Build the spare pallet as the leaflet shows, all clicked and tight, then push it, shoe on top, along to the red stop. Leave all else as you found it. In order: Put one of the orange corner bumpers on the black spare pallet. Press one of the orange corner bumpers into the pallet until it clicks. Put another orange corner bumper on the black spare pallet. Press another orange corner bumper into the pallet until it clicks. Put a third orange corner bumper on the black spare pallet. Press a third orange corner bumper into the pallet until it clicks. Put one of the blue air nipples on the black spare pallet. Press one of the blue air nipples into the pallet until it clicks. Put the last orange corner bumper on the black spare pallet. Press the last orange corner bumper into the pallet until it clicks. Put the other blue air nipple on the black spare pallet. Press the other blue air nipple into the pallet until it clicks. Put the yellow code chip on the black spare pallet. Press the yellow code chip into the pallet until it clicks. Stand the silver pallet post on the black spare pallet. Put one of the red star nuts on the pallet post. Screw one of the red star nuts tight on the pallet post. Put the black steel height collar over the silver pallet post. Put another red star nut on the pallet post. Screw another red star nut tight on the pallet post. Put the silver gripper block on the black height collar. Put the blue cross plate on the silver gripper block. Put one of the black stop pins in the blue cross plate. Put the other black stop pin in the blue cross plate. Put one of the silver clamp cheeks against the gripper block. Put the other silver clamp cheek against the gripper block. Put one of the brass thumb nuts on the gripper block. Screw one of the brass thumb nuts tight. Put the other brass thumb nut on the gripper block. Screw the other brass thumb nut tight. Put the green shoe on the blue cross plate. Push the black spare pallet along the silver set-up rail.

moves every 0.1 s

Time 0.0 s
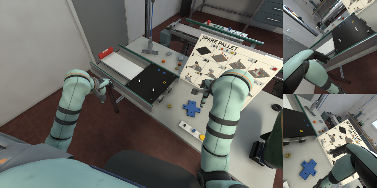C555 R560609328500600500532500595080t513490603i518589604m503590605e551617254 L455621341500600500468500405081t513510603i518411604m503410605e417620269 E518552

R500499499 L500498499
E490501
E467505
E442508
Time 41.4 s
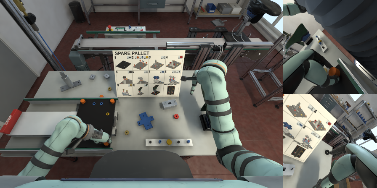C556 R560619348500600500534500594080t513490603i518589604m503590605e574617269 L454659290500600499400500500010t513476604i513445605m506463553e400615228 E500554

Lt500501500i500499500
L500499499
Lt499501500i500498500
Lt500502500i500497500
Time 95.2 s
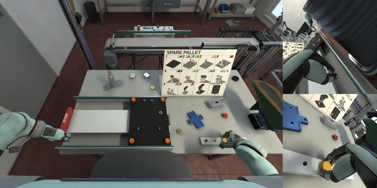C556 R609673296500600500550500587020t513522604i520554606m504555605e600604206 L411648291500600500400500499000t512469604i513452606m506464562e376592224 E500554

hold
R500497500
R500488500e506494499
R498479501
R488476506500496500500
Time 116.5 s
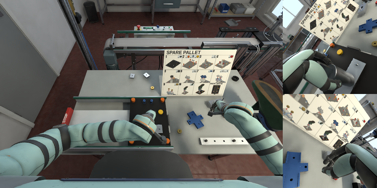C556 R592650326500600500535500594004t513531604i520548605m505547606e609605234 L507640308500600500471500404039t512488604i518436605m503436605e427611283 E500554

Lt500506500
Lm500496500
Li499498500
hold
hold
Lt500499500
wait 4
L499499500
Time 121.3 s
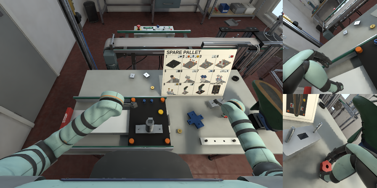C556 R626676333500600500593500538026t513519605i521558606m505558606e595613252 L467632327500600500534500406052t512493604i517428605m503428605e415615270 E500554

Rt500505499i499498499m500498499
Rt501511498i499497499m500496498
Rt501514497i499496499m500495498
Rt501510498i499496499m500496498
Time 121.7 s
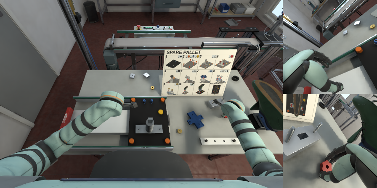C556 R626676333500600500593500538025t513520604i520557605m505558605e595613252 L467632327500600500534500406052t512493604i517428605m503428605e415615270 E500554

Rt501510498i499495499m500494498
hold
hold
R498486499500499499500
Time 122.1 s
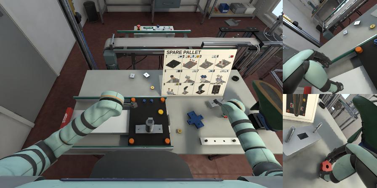C556 R626676333500600500593500538025t513520604i520557605m505558605e595613252 L467632327500600500534500406052t512493604i517428605m503428605e415615270 E500554

R495474498500496499500
R484468495500491500500
R471466492500486500500t501512497i499494498
R461470489500481500500t501513497i499493498m500493498e506499476
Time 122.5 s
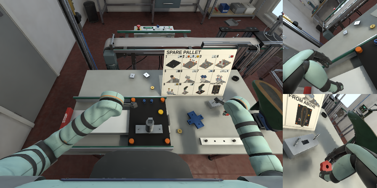C556 R619663332501600500587499550025t513520604i520557605m505558605e596614245 L467632327500600500534500406052t512493604i517428605m503428605e415615270 E500554

R455476487500478500500t501514497e507497476
R453482487499476501500e507496479
R453485488499474501500e509493482
R455487488500473501500e511492485
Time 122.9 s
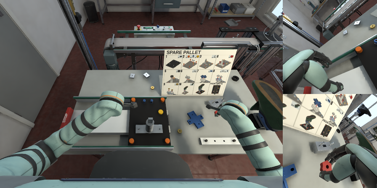C556 R599655327501600500563499577024t513520605i520557605m505557605e600612236 L467632327500600500534500406052t512493604i517428605m503428605e415615270 E500554

R456489488500473501500e512491488
R456491488500473501500e512490493
R457492488500473501500e512489497
R458493488499473501500e512490500
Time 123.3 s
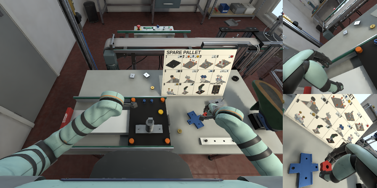C556 R580651322501600501527499596024t513520605i520557605m505557605e605608232 L467632327500600500534500406052t512493604i517428605m503428605e415615270 E500554

R457494488499473501500e511491504
R457495489500473501500e510492508
R457495489500473501500
R455495488500473501500
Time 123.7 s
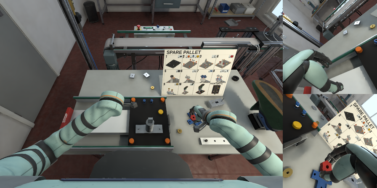C556 R561649317500600501487500599024t513520605i520557605m505557605e609605235 L467632327500600500534500406052t512493604i517428605m503428605e415615270 E500554

R453496487500473501500
R452497487499474501500
R450497487499475500500
R449499486500477500500
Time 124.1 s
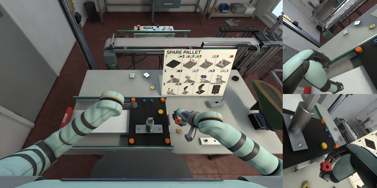C556 R540648312501600500449500586024t513520605i520557605m505557605e607606244 L467632327500600500534500406052t512493604i517428605m503428605e415615270 E500554

R451502486500480501500
R459505489499485501500
R469506492499490501500
R483504495500494501500
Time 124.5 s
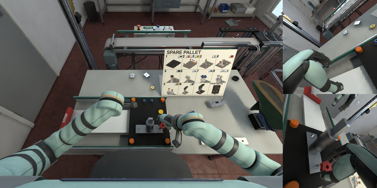C556 R522650307500600500431500572024t513520605i520557605m505557605e600611251 L467632327500600500534500406052t512493604i517428605m503428605e415615270 E500554

R494500497t500512497i500495499m500494498
Rt499510497i500496499m500495498
hold
Rt500510498
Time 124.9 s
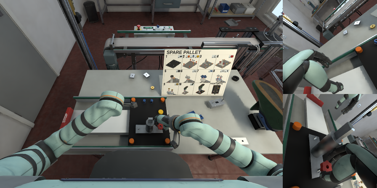C556 R521651307500600500429500571024t512520604i521557605m505558605e599611251 L467632327500600500534500406052t512493604i517428605m503428605e415615270 E500554

Rt501510498
R500502500
R500507500
R500510500
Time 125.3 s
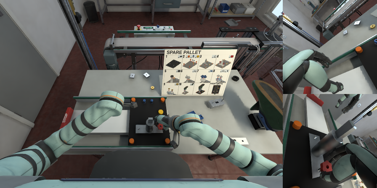C556 R521652307500600500429500571025t512520604i520557605m505558605e599611251 L467632327500600500534500406052t512493604i517428605m503428605e415615270 E500554

R500509499
R500505499
R500502499
hold
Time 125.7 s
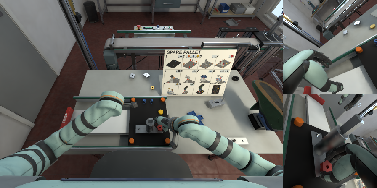C556 R521655307500600500429500571025t512520604i521557605m505558605e599612250 L467632327500600500534500406052t512493604i517428605m503428605e415615270 E500554

hold
hold
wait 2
Re509490516
R499498500t502510498m500495499e517479531
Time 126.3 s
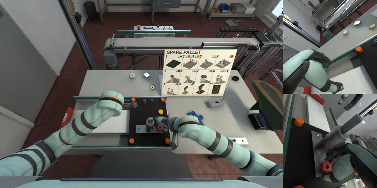C556 R521656307500600500429500571025t512520604i521557605m505558605e601610253 L467632327500600500534500406052t512493604i517428605m503428605e415615271 E500554

Re517474535
Rt502512497i499495499m500494498e514473535
Rt501514497i499494499m499493498e511474535
R500498499e506481525
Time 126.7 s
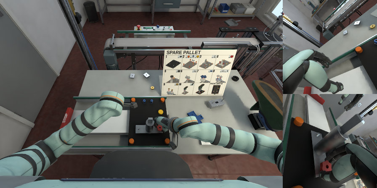C556 R521656307500600501429499571024t513520604i520557605m505557605e606599268 L467632327500600500534500406052t512493604i517428605m503428605e415615270 E500554

Re502491510
hold
hold
hold
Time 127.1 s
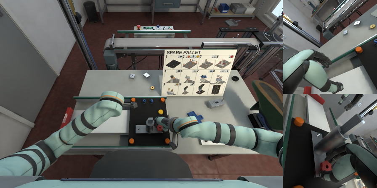C556 R521656307500600500429500571024t514520604i521557605m504557606e607597270 L467632327500600500534500406052t512493604i517428605m503428605e415615270 E500554

R500499499t500515496i499493498
R500501499t500513497i499494499
Rt500511497i499495499m501495498
R500500499500503500500
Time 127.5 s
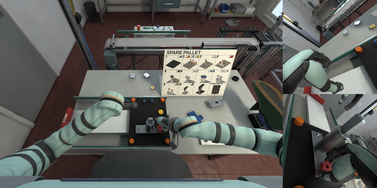C556 R521656307500600500429500571024t513520604i520557606m505557606e607597270 L467632327500600500534500406052t512493604i517428605m503428605e415615270 E500554

R499500499500520500500t500513497i499494499m500494498
R499500499500538500500t500515496i499493498m500493497
R500500499500546500500e462546458
R500500499500548499500m500493498
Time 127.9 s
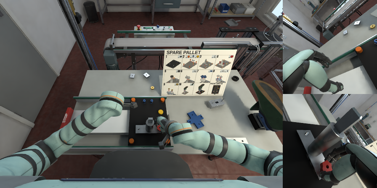C556 R521656307499600500461500592024t513520604i520556605m505557605e597611257 L467632327500600500534500406052t512493604i517428605m503428605e415615270 E500554

R500500500501548499500
R500500500501548499500e432530458
R500500500500548499500
R501500499500545499500e429511473
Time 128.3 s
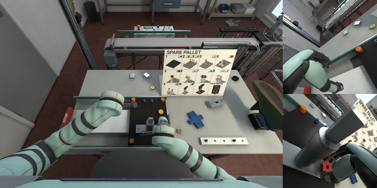C556 R521656308499600500541501591024t511520604i520556605m505557605e569625240 L468632327500600500534500406052t512493604i517428605m503428605e415615271 E500554

R501500498500528498500
Rt503516496i499495499
hold
hold
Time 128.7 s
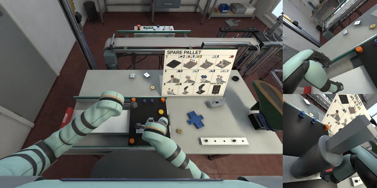C556 R521656307501600500562500579024t512520604i521556605m505558606e558626236 L468632327500600500534500406052t512493604i517428605m503428605e416615270 E500554

R502500499500500504500t502512497i499495499m500494498
R502500499500499508500t500504499i500498499m500498499
R502500499500498505500t499499500i500501500m500501500
R501500499500495502500t499499500i500501500m500501500
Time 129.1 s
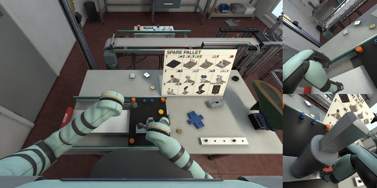C556 R521656308494600500560504580026t513519604i521557605m505558605e560625235 L468632327500600500534500406052t512493604i517428605m503428605e415615270 E500554

R500500499502477501500t499499500i500502500m500502500
R500500500503457500500t499498500i500502500m500503500e573485530
R501499499503448500500t500495500i500506500m500506500
R502498499503446501500
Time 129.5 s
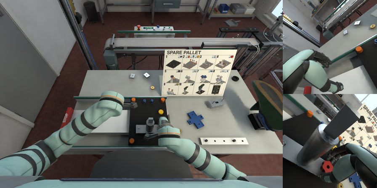C556 R521657308494600500510500600032t512517604i521560605m505562605e586620246 L468632327500600500534500406052t512493604i517428605m503428605e415615271 E500554

R501499499503446501500t501497500i499504500m500503500e566452552
R500499499502446501500t501504500i499496500m500496500
R500498499502446501500t500506500m500495500
R500497499502450501500i500495500m500495500
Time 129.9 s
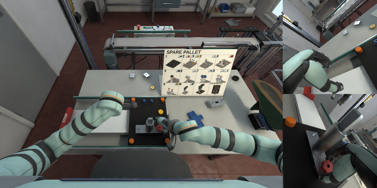C556 R521657307495600500441496581034t513516604i520562605m505563605e608597268 L467632327500600500534500406052t512493604i517428605m503428605e415615270 E500554

R500497500501471501500t500504500i500495500m500495500
Rt500499500i500495500m500495500
R500498499499500501500i500494500m500495500
R500498499499506501500t500503499i500498499m500499499
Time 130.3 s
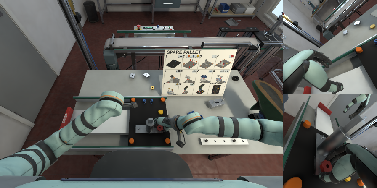C556 R521656307493600500417494556027t513517605i520557606m505557606e610589276 L467632327500600500534500406052t512493604i517428605m503428605e415615270 E500554

R499499498498524500500t501509498i499496498m500497498
R500499498497543500500t501515497i499494498m500494497e484544457
R501498499497552500500t502516496i499493498m499492497
R500498499497554499500t502514497
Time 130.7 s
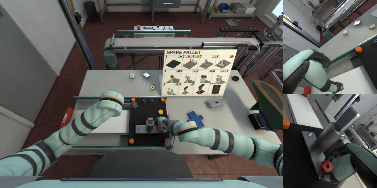C556 R521657307493600499458498591024t512520604i521556605m506558605e603605260 L467632327500600500534500406052t512493604i517428605m503428605e415615270 E500554

R500499500497554499500
R500498500498554499500e429542452
R500498499497554499500t502514497
R500498499497550499500t501511498i499495499m500495499e418519466
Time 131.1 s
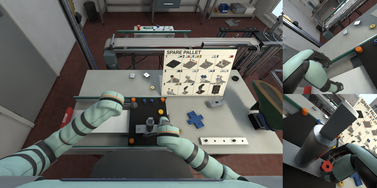C556 R521657308492600499538504592024t512519604i521556605m505556605e573624240 L467632327500600500534500406052t512493604i517428605m503428605e415615271 E500554

R500498498498530498500t501504500i500499500m500498500
Rt500499500i500501500m500501500
R501499499501501499500t501498500i500501500
R501499499501495500500t501498500i500502500m500501500
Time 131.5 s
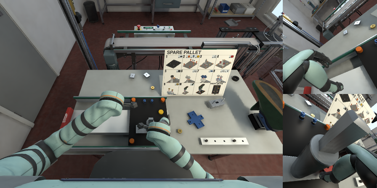C556 R521657307493600500560504580027t512518605i521557605m505558605e561625235 L468632327500600500534500406052t512493604i517428605m503428605e415615270 E500554

R500498499502476500500t501498500i500502500m500502500
R500498499503461500500t500496500i500504500m500505500e566487527
R501499499502472500500t500497500
R502499499500490501500i500504500
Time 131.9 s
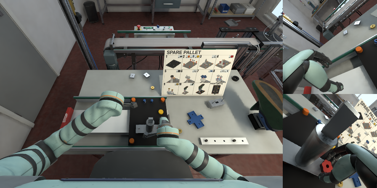C556 R521657308494600500527501596032t513515605i521560605m505561605e580622243 L468632327500600500534500406052t512493604i517428605m503428605e415615271 E500554

Ri499503500
Rm501501500
hold
hold
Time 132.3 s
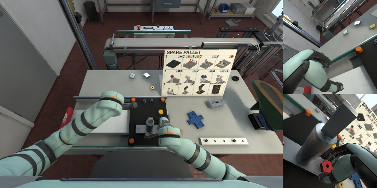C556 R521657307493600500523502597036t513514605i520564605m505563605e581621243 L468632327500600500534500406052t512493604i517428605m503428605e415615270 E500554

R500499500502477500500
R499499500503454500500e562464543
R501499500503447500500
R502498500503446501500t500504500i500497500m500498500
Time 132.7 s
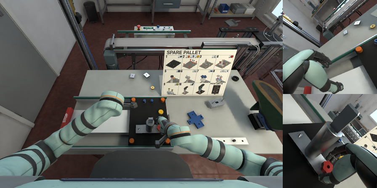C556 R521657307494600500469498595037t513514605i520564605m506564605e600609258 L467632327500600500534500406052t512493604i517428605m503428605e415615271 E500554

R500498499503446501500t500506500i500495500m500495500
R500498499502450501500e521443554
R501497500501471501500t500505500i500495500m500495500
Rt500499500i500495500m500495500
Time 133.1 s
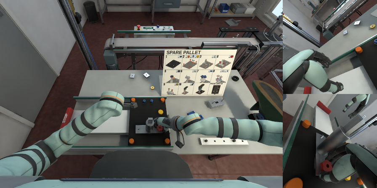C556 R521657307494600501418495557028t513518605i520559605m506559605e610589276 L467632327500600500534500406052t512493604i517428605m503428605e414615270 E500554

R500498499499500500500i500495500m499500500
R500498499499506500500t500506498i500499499m500499499
R499499498498524500500t500513497i499496498m500496498
R499499499497543500500t501517496i499494498m500493498
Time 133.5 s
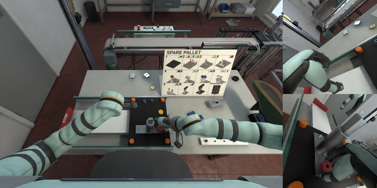C556 R521657307494600499427496568025t512519604i520557605m505558605e609594271 L467632327500600500534500406052t512493604i517428605m503428605e415615270 E500554

R500498499497552500500e471553451
R500498499498554500500t503515497i499494499
R499498500498554499500i499493499m500493498
R499498500497554499500e429542453
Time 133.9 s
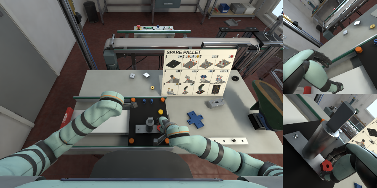C556 R521657307492600499498501600024t512520604i520557605m505557605e591616250 L467632327500600500534500406052t512493604i517428605m503428605e415615271 E500554

R500499500497554499500m500494498
R500499499497550498500t502511497i499495498m500496498
R500499499498530498500t501504499i500499500m500499500
R500499499500509499500t500499500i500501500m500501500
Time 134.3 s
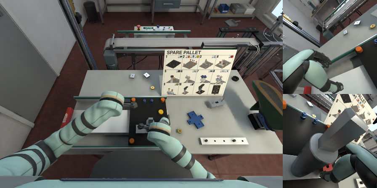C556 R522657308493600499560505580025t512520604i521557605m506558605e562625236 L468632327500600500534500406052t512493604i517428605m503428605e415615271 E500554

R501498499501500500500i500501500m500501500
R501498499501495500500t500498500i500502500m500502500e511500505
R500499500502476500500t500498500i500503500m500502500
R500499500503456500500t500495500i500506500m500505500e572484532
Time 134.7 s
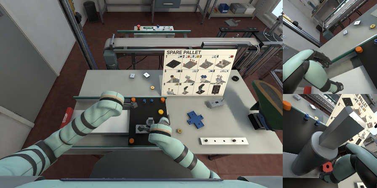C556 R521657308493600500547503588029t512518605i521559605m505560605e570625239 L468632327500600500534500406052t512493604i517428605m503428605e415615271 E500554

R500498499503447500500t501496500i499505500
R501499499503446500500t501498500e575458549
R501499499503446501500
R501498500502450501500
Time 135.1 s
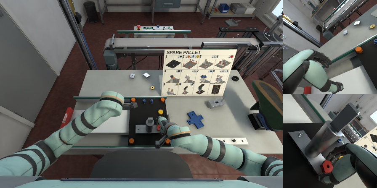C556 R521657307494600501468497595037t512514605i520564605m505564605e600608259 L467632327500600500534500406052t512493604i517428605m503428605e414615270 E500554

R501497500501469501500
R501497500500489501500
hold
hold
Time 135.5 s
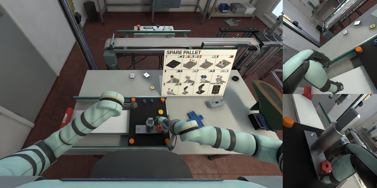C556 R521657307494600500443496582037t513514605i520564605m506564605e607600265 L467632327500600500534500406052t512493604i517428605m503428605e415615270 E500554

hold
hold
R498500499501477500500t500506500i500495500m500496500
R498499498502459500500
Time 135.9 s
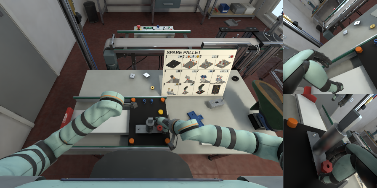C556 R521657307494600500431496573035t513515605i520563605m506563605e608596270 L467632327500600500534500406052t512493604i517428605m503428605e415615271 E500554

R501498500502473500500t500506500i500495500m500496501
R501498501500493501500t500505500i500495500m500496501
R500498499499501501500t500500499i500495500m500495500
R499498498499506500500i500500499m500494500
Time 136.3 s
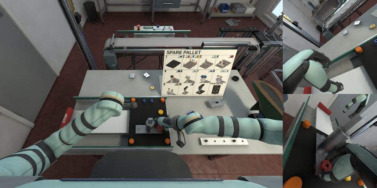C556 R521657307493600500417494556026t513519605i520559606m505558606e610589276 L467632327500600500534500406052t512493604i517428605m503428605e415615270 E500554

R498499498498523499500t500503499i500498499m500499499e494525477
R499499499497543500500t501509499i499496499m500497499
R500499499498552500500t502515497i499493499m500495497e472553450
R500499499498554499500t503518496i499492499m499493498
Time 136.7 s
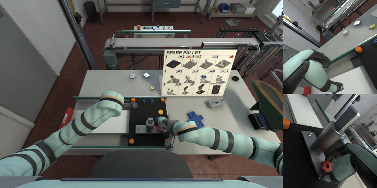C556 R521657307493600499458498591025t512520604i520557605m506557605e603605261 L467632327500600500534500406052t512493604i517428605m503428605e414615270 E500554

R499498499497554499500i499492498m499493497
R499498499497554499500
R500499500497554499500e420533456
R500499499497550498500t503513498i499494499m500495499
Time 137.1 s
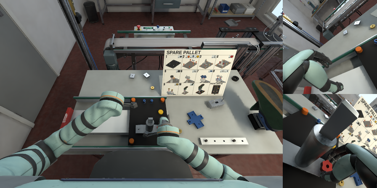C556 R521657308492600499538504592024t511520605i520557605m505556605e574624241 L467632327500600500534500406052t512493604i517428605m503428605e415615271 E500554

R500498498499530498500t501505499i500498500m500499500
Rt500499500i500501500m500501500
Ri500501500m500501500
R500499499500495500500t500498500i500502500m500501500
